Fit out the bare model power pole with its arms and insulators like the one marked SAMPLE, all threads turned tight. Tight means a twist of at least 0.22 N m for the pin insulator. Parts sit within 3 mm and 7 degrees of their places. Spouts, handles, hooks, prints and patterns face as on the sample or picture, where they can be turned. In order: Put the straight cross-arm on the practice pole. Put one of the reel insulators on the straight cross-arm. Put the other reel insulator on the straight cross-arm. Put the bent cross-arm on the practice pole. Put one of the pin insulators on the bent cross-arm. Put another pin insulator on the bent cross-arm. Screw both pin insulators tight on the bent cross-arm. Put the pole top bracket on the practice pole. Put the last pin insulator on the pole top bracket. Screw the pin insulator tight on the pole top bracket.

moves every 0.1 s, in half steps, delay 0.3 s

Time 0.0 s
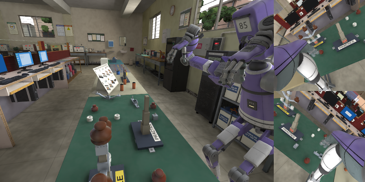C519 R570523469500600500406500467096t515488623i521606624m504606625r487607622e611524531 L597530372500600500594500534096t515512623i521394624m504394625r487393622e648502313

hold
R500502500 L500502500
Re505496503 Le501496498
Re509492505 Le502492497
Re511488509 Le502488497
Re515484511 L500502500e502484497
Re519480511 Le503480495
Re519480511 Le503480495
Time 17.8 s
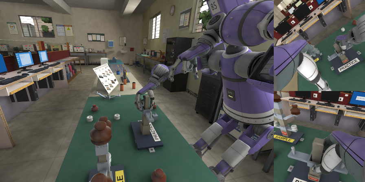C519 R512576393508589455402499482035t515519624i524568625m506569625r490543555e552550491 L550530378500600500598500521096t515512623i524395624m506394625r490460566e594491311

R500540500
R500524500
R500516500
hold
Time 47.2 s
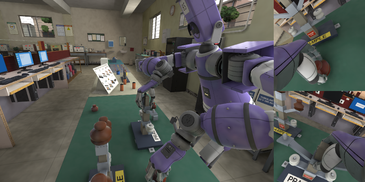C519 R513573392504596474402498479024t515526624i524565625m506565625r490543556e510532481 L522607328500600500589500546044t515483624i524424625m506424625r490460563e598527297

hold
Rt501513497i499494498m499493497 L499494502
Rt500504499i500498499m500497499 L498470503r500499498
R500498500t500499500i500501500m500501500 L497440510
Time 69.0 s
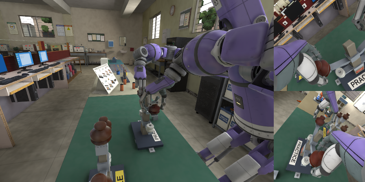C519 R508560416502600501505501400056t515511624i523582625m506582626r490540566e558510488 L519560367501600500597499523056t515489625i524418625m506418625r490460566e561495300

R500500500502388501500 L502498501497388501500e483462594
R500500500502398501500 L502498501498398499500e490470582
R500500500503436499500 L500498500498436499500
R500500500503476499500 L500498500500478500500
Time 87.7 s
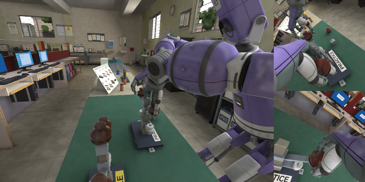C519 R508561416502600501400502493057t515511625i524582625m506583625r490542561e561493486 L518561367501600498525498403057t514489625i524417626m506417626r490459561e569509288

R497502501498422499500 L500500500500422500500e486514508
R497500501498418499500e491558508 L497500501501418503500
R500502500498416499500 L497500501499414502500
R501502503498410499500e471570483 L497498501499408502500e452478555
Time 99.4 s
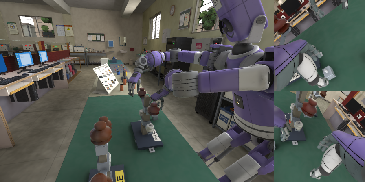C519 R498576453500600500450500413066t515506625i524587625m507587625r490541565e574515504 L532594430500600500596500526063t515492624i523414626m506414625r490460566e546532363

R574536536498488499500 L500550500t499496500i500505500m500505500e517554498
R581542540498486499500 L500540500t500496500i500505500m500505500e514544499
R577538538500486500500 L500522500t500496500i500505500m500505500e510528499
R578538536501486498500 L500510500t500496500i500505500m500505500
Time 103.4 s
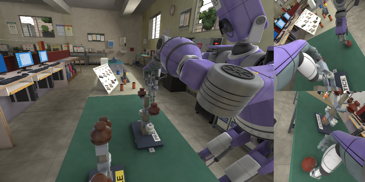C519 R534594470500600500469500405066t515506625i524587625m507588625r490541565e603521518 L519548404500600500546501411028t515476624i523433625m506434626r490458556e549522315

L485512466500520500500
L493510484499510502500
hold
hold
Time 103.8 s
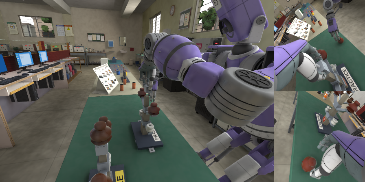C519 R534594470500600500469500405066t515506625i524587625m507588625r490541565e603521518 L514546393500600501524500403028t515476624i523433625m506434626r490458556e551523309

R502524501t500502500i500497500m500497500 L499510502499502502500
R502548501t500504500i500494500m500495500 L499516502500506504500
R500558500t500504500 L499518502
R500554500t500504500i500495500m500495500 L500514500
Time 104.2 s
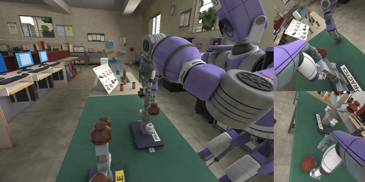C519 R534594470499600500469500405066t515506625i524587625m507587625r490541565e603521518 L513547392499600500521500402028t515476624i523433625m506434626r490458556e552524308

R500538500t500504500i500495500m500495500 L500514500
R500522500t500504500i500495500m500495500 L502516501
R500510500t500504500i500495500m500495500 L502522501
Rt500504500i500495500m500495500 L500526500e503506495
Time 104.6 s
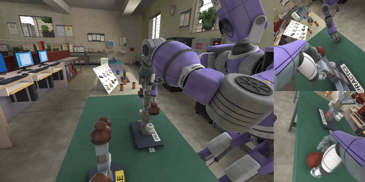C519 R534606470500600500469500405056t515511625i524581625m506582625r490541565e600524517 L513551392498600500518501402028t515476624i523433625m506434626r490458556e552526308

Rt500504500i500501500m500495500e494494499 L498522499
Rt499500500i500502500m500495500 L500516500
Rt500503500i500499500m500499500 Lm500511495r500499499
Rt500510499i500494500m500497499r500500499
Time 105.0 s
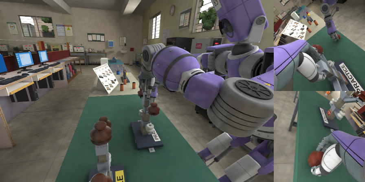C519 R534608470500600500469500405046t515514625i524575625m506576625r490541565e599525517 L513556392498600500518501402028t515476624i523433625m506434626r490458556e553528308

Rt501518497i499490499m500494498r500500497
Rt501518497m500493498
Rt502519496i499490498m500491497r500500497
Rr500500497 L498502499
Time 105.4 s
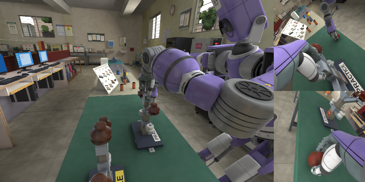C519 R534608470500600500469500405045t515515625i524575625m506575625r490541565e598524516 L513557392498600500518501402028t515476625i523433625m506434625r490457556e553528307

Rm499490498
Rm499491498r500501497
R498496499 Lt500487497i499506499m500508497
R500472493500498500500 L500500500t500495499i500502499m500503499
R500446484500496500500r500501497 L500498500t500501500i500499500m500499500
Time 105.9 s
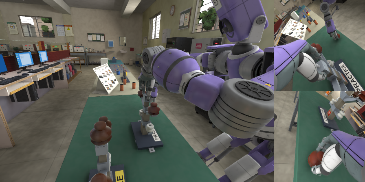C519 R534608470500600500469500405043t515516624i524574625m506574625r490541560e598524516 L513557392498600500518501402028t515476625i523433625m506434625r490457556e553528307

R501428462500492500500 L500492500t500501500m500499500
R503424439501490498500 L500484500t500502500i500498500m500498500
R502424425501488498500 L500464500t500502500i500497500m500498500
R502428420500488500500 L501446494500498500500t500505500i500494500m500493500r500501502
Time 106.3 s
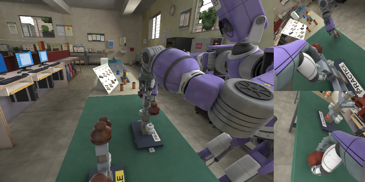C519 R534600467499600500471500404043t515516624i524574625m506574625r490542557e600522517 L513557392498600500518500402031t516478625i524432625m507433625r490457556e553528307

R502432420498488499500 L513438473501492498500t500509500i500489500m500488500r500501505
R503432416498488499500e454478483 L528440447501488498500t500511500i500487500m500486500r500501505
R502434418500488500500e453472482 L538462427500488500500r500501505
R496434419500488500500e449472477 L542484416500488500500r500501505
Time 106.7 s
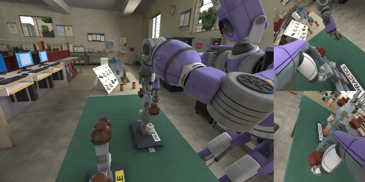C519 R535584451500600500480500402043t515516624i524574625m506574625r490542556e597520516 L514548391498600500520501402039t515482625i524428625m507428626r490457557e552525308

R491432421500488500500e438472467 L545500410499486497500t500501500r500501504
R483430421500488500500e437468461 L545504410499486497500r500501503
R478432422498490499500e435466453 L546512413499486497500r500501502
R471430423498488499500e435466448 L545512410499486497500
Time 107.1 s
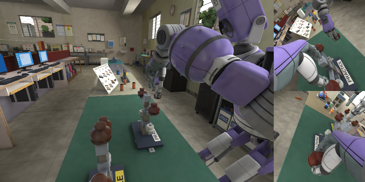C519 R534570434500600500489501401043t515516624i524574625m506574625r490542556e586515512 L522541375498600500529501404060t515491625i524416625m507416625r490459563e561522295

R466432427499488502500e438468443 L545512410499488497500
R462434430499488502500e443466439 L544510412500488500500
R458434429500488500500 L546510413500486500500
R457436431500490500500t500518497r500501500 L543508418499486497500
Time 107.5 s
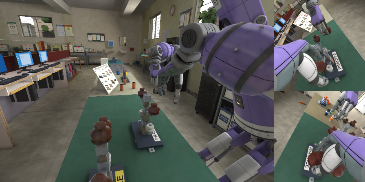C519 R529556417500600500497500400043t515516624i524574625m506574625r490542556e572507502 L531544356499600500539500408060t515491625i524416625m507416625r490460566e578522280

R454442427500490500500 L536508431499490497500
R454456427499488502500e452478415 L527506446501492498500
R465490445499490502500 L514504471
R478522466499494502500 L505502491
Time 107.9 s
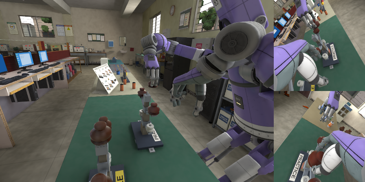C519 R520542402500600500506500400043t515516624i524574625m506574625r490543556e560501487 L541546338500600500548500412060t515491625i524416625m507416625r490460566e601519270

R489524487 L499500502498500499500
R497508498
R500500500500500500500
hold
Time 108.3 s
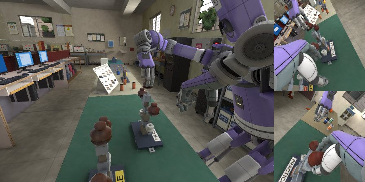C519 R513541392500600500512500401043t514516624i524574625m506574625r490543556e552499474 L544546333500600501550501414060t515491625i524416625m507416625r490460566e611517268

hold
R502506501 L500500500
R503512499497500501500
R503514499
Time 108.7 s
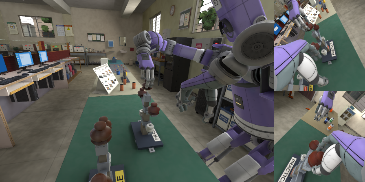C519 R513542391500600500512500401043t514516624i524574625m506574625r490543556e551500473 L543546333500600500550500414060t515491625i524416625m507416625r490460566e610517268

R500510500
R499512502
R500514500t502518497
R500512500
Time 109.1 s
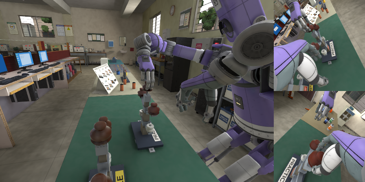C519 R514544391500600499512499401043t514516624i524574625m506574625r490543556e551502474 L543546333500600500550500414060t515491625i524416625m507416625r490460566e610517268

R500510500
R500506500
hold
hold
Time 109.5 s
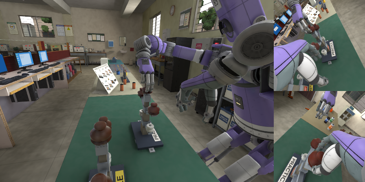C519 R513547391500600499512499401043t515516624i524574625m506574625r490543556e551503474 L543546333500600500550500414060t515491625i524416625m507416625r490460566e610517268

R500502500500520500500e509486512
R500502500501542498500
R499502502501564498500
R499502502500582500500e533430519
R499502502500584500500
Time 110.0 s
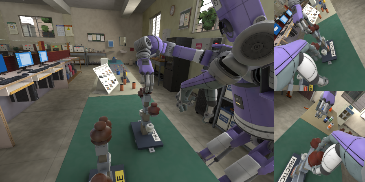C519 R513547391500600499507499400043t515516624i524574625m506574625r490543556e552502475 L543546333500600500550500414060t515491625i524416625m507416625r490460566e610517268

R499502502498582499500e533408482
R499504502500582500500e523426472
R499504502501584498500e502470473
R499504502501584498500e482510476
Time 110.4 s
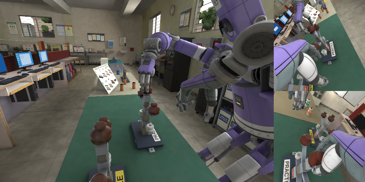C519 R513547391500600499455499411043t515516624i524574625m506574625r490543556e558490479 L544546333500600500550500414060t515491625i524416625m507416625r490460566e610517268

R499504502500592500500e476508458
R499502502500600500500
R500502500501608498500
R500502500501610498500
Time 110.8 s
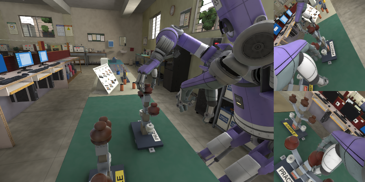C519 R513547392500600499412500453043t515516624i524574625m506574625r490543556e559482473 L544546333500600500550500414060t515491625i524416625m507416625r490460566e610517268

R499502502501606498500
R499502502501608498500
R500502500501606498500t503519497m501492498e487512407
R500504500501608498500
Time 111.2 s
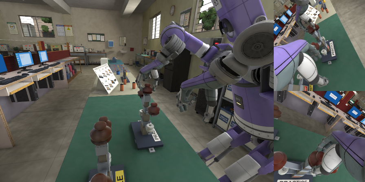C519 R513547392500600499404500527043t514516624i524574625m506573625r490543556e555478457 L544546333500600500550500414060t515491625i524416625m507416625r490460566e610517268

R501502498501582498500
R501502498501536498500
R500502500499510497500
Rt505520497i498491499
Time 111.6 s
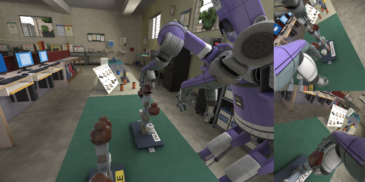C519 R513547392499600499451501587043t514515624i524573625m507573625r490543556e552481438 L544546333500600500550500414060t515491625i524416625m507416625r490460566e610517268

R501502498t505519497i498492499
R501504498t502509499i499496499m500496499
R500504500500496500500t499500500i501500500m500499500
R498504499500486500500t499499500i501501500m500501500
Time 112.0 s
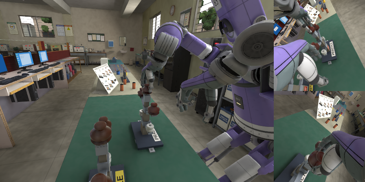C519 R513547392500600499466500594043t514515624i524573625m507573625r490543556e551482435 L544546333500600500550500414060t515491625i524416625m507416625r490460566e610517268

R499504497498470499500t499499500i500502500m500502500e503490518
R501502498498444499500t499498500i500502500m500503500
R501504498500414500500t499497500i500503500m500504500
R500502500500398500500t500496500i500507500m500508500r500498504e501506593
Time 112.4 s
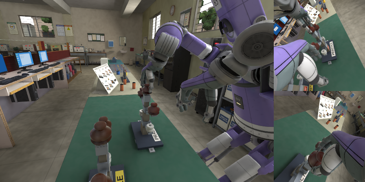C519 R513548392500600500462500592046t515513624i524574625m507574625r490543556e551482436 L544546333500600500550500414060t515491625i524416625m507416625r490460566e610517268

R500498500500394500500t501499500r500497506
R500500500499392502500i500504500m500504500r500497507
R501500498497392501500r500499505e516524604
R500500500498394499500r500500504
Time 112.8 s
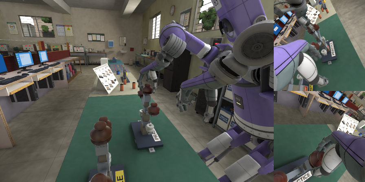C519 R513548392500600500424500565051t514512624i524577625m507577625r490543556e552481448 L544546333500600500550500414060t515491625i524416625m507416625r490460566e610517268

R500500500500392500500
R500500500499398502500e515542566
R497500501497404501500
R497500501498410499500
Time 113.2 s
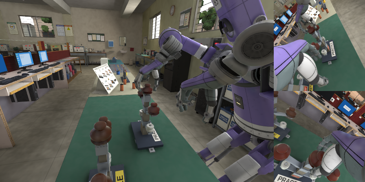C519 R513548392500600500402500481057t515511624i524582625m507583625r490540564e555486470 L544546333500600500550500414060t515491625i524416625m507416625r490460566e610517268

R498500499500410500500
R498500499500410500500e479572497
R500500500500406500500
R500502500500398500500
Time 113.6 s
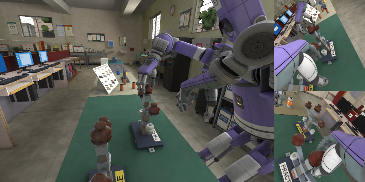C519 R513548392500600500439500421057t515511624i524582625m507583625r490540565e557496480 L544546333500600500550500414060t515491625i524416625m507416625r490460566e610517268

R500500500499394502500e465532433
R500500500499394502500
R501500498501392503500
R501502498502390501500e474494385
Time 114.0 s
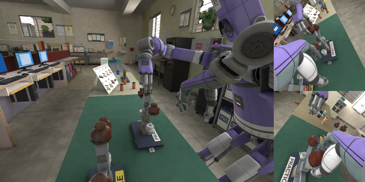C519 R513548392500600500504500400057t515511624i524582625m507583625r490540565e551509476 L543546333500600500550500414060t515491625i524416625m507416625r490460566e610517268

R501500498502390501500
R500498500502394504500e492476382
R500500500502428504500
R499498502503470502500
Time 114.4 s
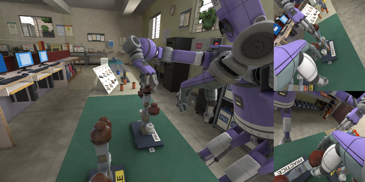C519 R513548392500600498574498433057t515511624i524582625m507583625r490540566e544512456 L543546333500600500550500414060t515491625i524416625m507416625r490460566e610517268

hold
hold
R498500499502504501500t500502500i500498500m500499500
Rt500505500i500495500m500495500
